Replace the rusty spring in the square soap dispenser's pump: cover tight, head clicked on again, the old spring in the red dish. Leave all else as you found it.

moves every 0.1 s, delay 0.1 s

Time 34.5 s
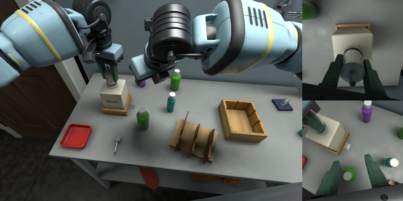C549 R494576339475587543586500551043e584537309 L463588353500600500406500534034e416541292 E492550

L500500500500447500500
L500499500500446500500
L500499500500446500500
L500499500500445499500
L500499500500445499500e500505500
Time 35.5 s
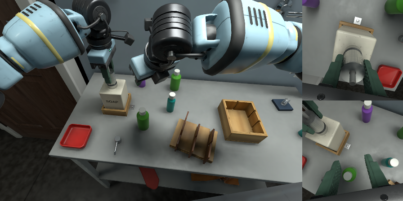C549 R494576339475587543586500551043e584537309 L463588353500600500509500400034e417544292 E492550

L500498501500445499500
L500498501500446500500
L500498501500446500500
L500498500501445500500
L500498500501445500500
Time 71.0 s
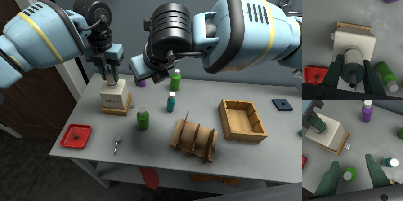C549 R494576339475587543586500551046e584534309 L463589353500600499592500461034e417542292 E492550

L501501501501555499500
L501501501501554499500
L502501501501554499500
L502501500501555499500
L502501500501555499500
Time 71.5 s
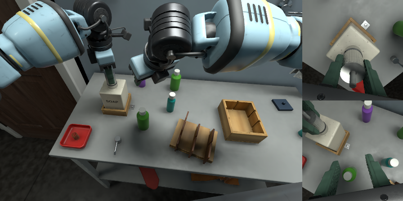C549 R494576339475587543586500551046e584534309 L463589353499600500515500401034e416541292 E492550

L502501500500554500500
L502501500500554500500
L502501500500555499500
L502501499500555499500
L502501499500555500500
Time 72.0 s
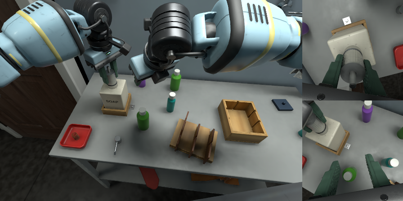C549 R494576339475587543586500551046e584534309 L463589353500600500423499436034e416541292 E492550

L501501499500555500500
L501501499500554499500
L501501499500554500500
L501501499500551500500
L501501499500532499500
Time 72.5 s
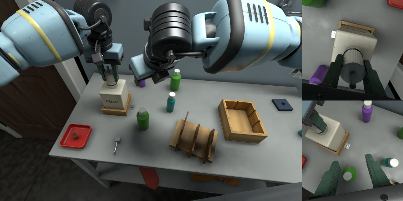C549 R494576339475587543586500551046e584534308 L463589353500600500408500540034e416540292 E492550

L501501499500512500500
hold
hold
L500500500
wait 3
L500500499500498500510
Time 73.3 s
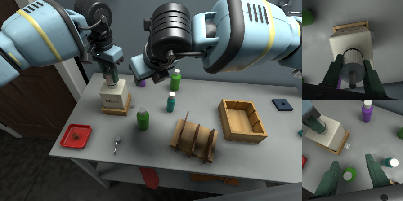C549 R494576339475587543586500551046e584534309 L463589353500600500413500549034e416540292 E492550

L500500499500492500508
L500500500500474499500
L500500500500456499500
L500501500500448500500
L500500500500447500500
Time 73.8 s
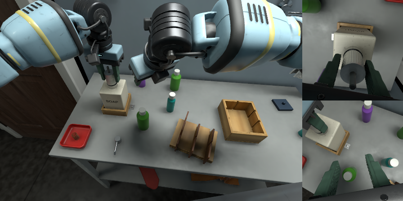C549 R494576339475587543586500551046e584534309 L463590353500600500400500495042e416541292 E492550

L501500500500447500500
L500500500500446500500
L500501500500446500500
L499500500500446499500
L500500500500447499500
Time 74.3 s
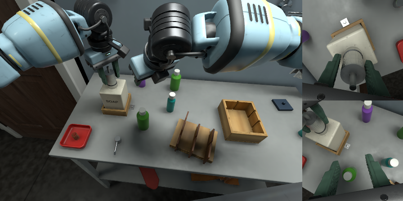C549 R494576339475587543586500551046e584534309 L464590353500600500443500418042e416541292 E492550

L500500500499447500500
L501500500499446500500
L500500500500446500500
L500500500500447500500
L500500500500447500500
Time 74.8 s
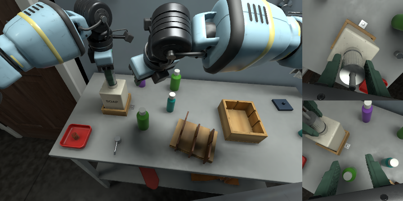C549 R494576339475587543586500551046e584534309 L463590353500600500539500408042e416542292 E492550

L500500500500446500500
L500500500500446500500
L499500500500446500500
L500500500500447500500
L500500500500447500500
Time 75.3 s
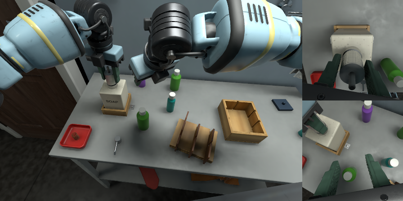C549 R494576339475587543586500551046e584534309 L463590353500600500599500484042e416543292 E492550

L500500500500446500500
L500501500500446500500
L500501500500447500500
L500500500500447500500
L500499500500446499500
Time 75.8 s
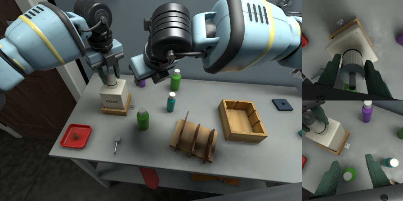C549 R494576339475587543586500551046e584534309 L463590353500600500566500575042e417544292 E492550

L500500500500446499500
L500500500499447500500
L500500500499447500500
L500500500500450500460
L500501499500467500460
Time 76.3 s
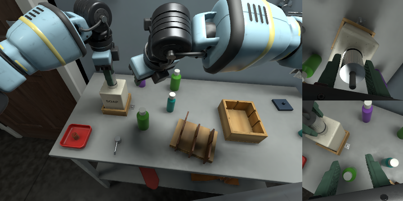C549 R494576339475587543586500551046e584534309 L463590353500600500472500596041e417546292 E492550

L500500500500489500465
L500500500500518500500
L500500499500542500500
L500501500500553500500
L500501500500554500500
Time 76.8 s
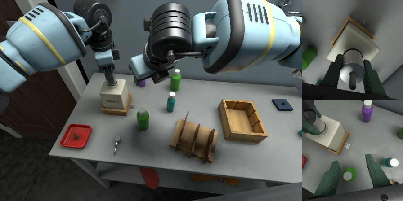C549 R494576339475587543586500551046e584534309 L463590353500600500493500600034e417545292 E492550

L500500500500554500500
L500500500500555500500
L500500500501555500500
L500500500501554500500
L500500500501554500500
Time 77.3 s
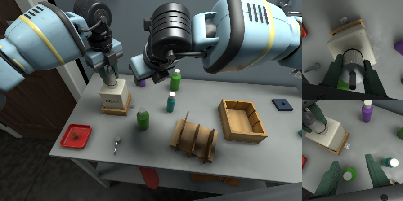C549 R494576339475587543586500551046e584534309 L463590353500600499582500558034e417544292 E492550

L500500500501554500500
L500500501501554500500
L501500501501555500500
L501500501501555500500
L501500500501554500500
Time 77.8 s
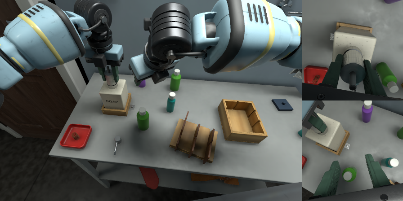C549 R494576339475587543586500551046e584534309 L463590353500600500592500461034e417543292 E492550

L501500500501554500500
L501500500500555500500
L501500500500555500500
L501500500501554500500
L501500500500554500500
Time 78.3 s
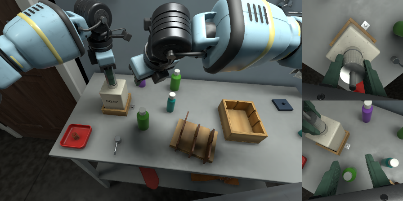C549 R494576339475587543586500551046e584534309 L463590353500600500514500401034e416542292 E492550

L501500500500555500500
L501500500501555500500
L501500500500554500500
L501500500500554500500
L501500500501554500500
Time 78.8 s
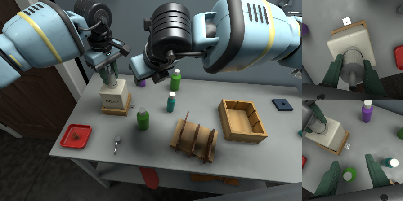C549 R494576339475587543586500551046e584534309 L463590353500600500423499436034e416541292 E492550

L501500499500555500500
L501500499500555500500
L501500499500554500500
L501500499500550500510
L501500499500530500508
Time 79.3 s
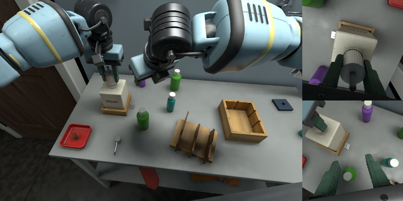C549 R494576339475587543586500551046e584534308 L463590353500600500405500531035e416541292 E492550

L500500500500505500500
L499500501500478500500
L500500500500459499500
L500501500500451499500
L500501500500450500500
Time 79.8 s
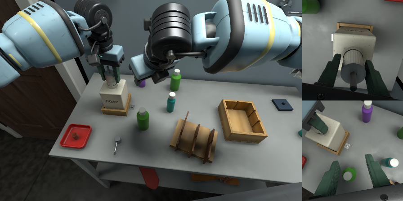C549 R494576339475587543586500551046e584534309 L464590353500600500400500508042e416541292 E492550

L500500500500450500500
L500500500500450500500
L499500500500450500500
L500500500500450500500
L500500500500450500500
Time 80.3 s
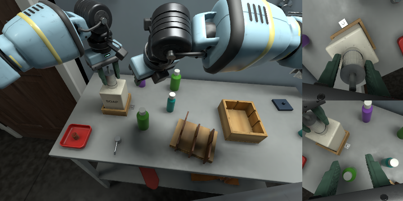C549 R494576339475587543586500551046e584534309 L463590353500600500435500424042e416542292 E492550

L500500500499450500500
L500500500500450499500
L500500500500450499500
L500500500500450500500
L500500500500450500500
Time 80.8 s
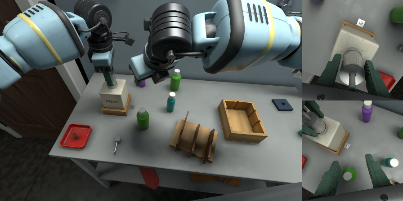C549 R494576339475587543586500551046e584534309 L463590353500600500524500403042e416542292 E492550

L500500500500450500500
L499500500500450500500
L500500500500450500500
L500500500500453500500
L501500500500471500500
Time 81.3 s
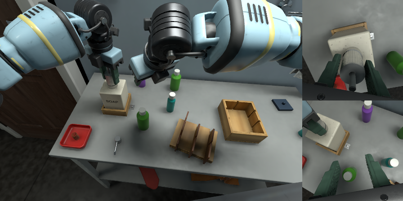C549 R494576339475587543586500551046e584534309 L463590353500600500592500462042e416543292 E492550

L500500500500490500500
L500500500
hold
L500500500500497500500
L500500500500479499500
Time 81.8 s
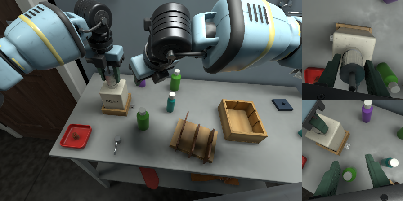C549 R494576339475587543586500551046e584534309 L463590353500600500598500479042e416543292 E492550

L500500500500463499460
L500500500499471500460
L500500500499487500460
L500500500500496500500
hold
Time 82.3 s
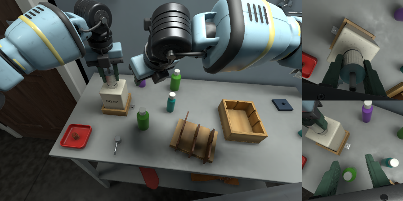C549 R494576339475587543586500551046e584534309 L463590353500600500598500519034e416544292 E492550

hold
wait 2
L501500500500519500500
L501500500500539500500
L501500500500546500500
L500500500500547500500
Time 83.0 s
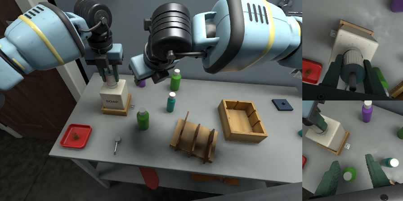C549 R494576339475587543586500551046e584534309 L463590353500600500598500482034e417543292 E492550

L500500500501547500500
L501500500501546500500
L501500500500546500500
L501500500500545500500
L501500500501539500500
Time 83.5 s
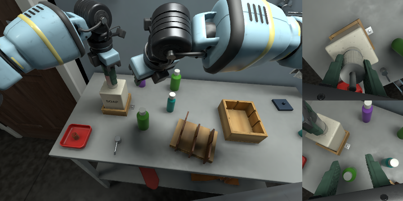C549 R494576339475587543586500551046e584534309 L463590353500600500550500413034e417542292 E492550

L501500500501532500500
L501500500500528500500
L501500500500527500500
L501500500501526500500
L501500500501526500500
